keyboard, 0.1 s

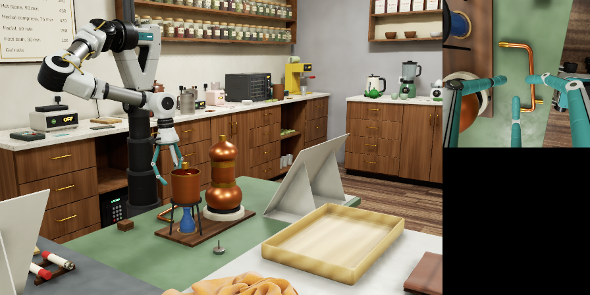R -186 443 1541, 8 100 -3, -44 6 90, 37, tips 0 -25 199, 21 12 199, -22 12 199. Base. Camera 1292, 0 20 98, 100 1 0

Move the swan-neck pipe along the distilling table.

> a2 f7 w5 q4 j1 x1
